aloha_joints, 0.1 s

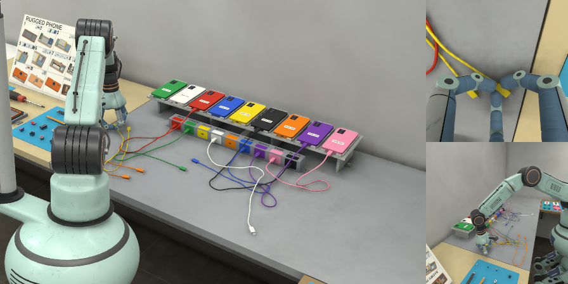R joints -33 51 72 -10 57 -21, 475 306 1, -8 -13 -99, 50 85 -15, 9, tips 0 -10 129, 13 6 132, -11 5 132. Torso joints 245. Base. Camera -874 -842 1019, 74 41 -53, 48 -87 0
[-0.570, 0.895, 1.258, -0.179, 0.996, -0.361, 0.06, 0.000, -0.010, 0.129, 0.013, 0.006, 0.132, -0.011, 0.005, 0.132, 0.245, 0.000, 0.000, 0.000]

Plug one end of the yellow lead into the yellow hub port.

[-0.583, 0.904, 1.240, -0.186, 1.004, -0.394, 0.00, 0.000, -0.012, 0.130, 0.009, 0.005, 0.129, -0.008, 0.004, 0.129, 0.245, 0.000, 0.000, 0.000]
